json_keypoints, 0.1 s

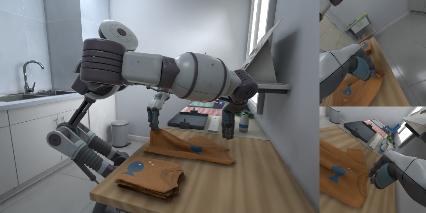R 717 -427 97, 2 2 -100, 29 96 2, 0, tips 19 51 150, 32 65 155, 5 65 154. L 403 -329 96, 0 -1 -100, 28 96 -1, 0, tips 20 -48 153, 30 -62 155, 7 -63 154. Base. Camera 430 -1160 358, 0 98 -19, 100 1 1
{"right": {"points": [714.8, -429.5, 216.8, 714.4, -436.8, 96.6, 720.1, -417.7, 97.0], "thumb": [19.2, 50.6, 150.0], "index": [32.1, 65.5, 154.9], "middle": [5.1, 65.1, 154.1]}, "left": {"points": [403.6, -327.8, 216.4, 406.1, -319.2, 96.3, 400.4, -338.3, 96.5], "thumb": [19.8, -47.9, 153.3], "index": [29.6, -62.0, 154.6], "middle": [7.0, -62.7, 154.1]}, "base": [0.0, 0.0, 0.000]}

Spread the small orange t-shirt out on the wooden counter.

{"right": {"points": [711.3, -441.6, 228.8, 710.7, -449.1, 108.6, 716.4, -430.0, 109.0], "thumb": [21.2, 63.6, 146.0], "index": [31.1, 56.4, 150.9], "middle": [5.1, 60.1, 152.1]}, "left": {"points": [399.9, -339.9, 228.4, 402.5, -331.5, 108.3, 396.8, -350.7, 108.5], "thumb": [25.8, -82.5, 137.3], "index": [28.4, -38.4, 142.9], "middle": [6.8, -51.9, 148.1]}}
